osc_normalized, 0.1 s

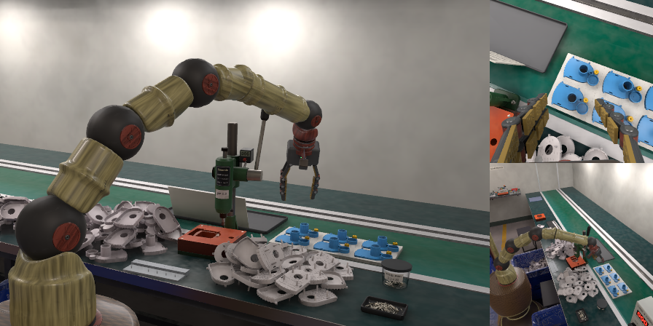R 849 -200 176, 38 18 -91, 42 -91 -1, 75. Base. Camera -725 -763 596, 89 42 -20, 43 -90 3

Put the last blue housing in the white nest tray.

[-0.003, -0.003, 0.039, 0.000, 0.000, 0.000, -0.35, 0.000, 0.000, 0.000]
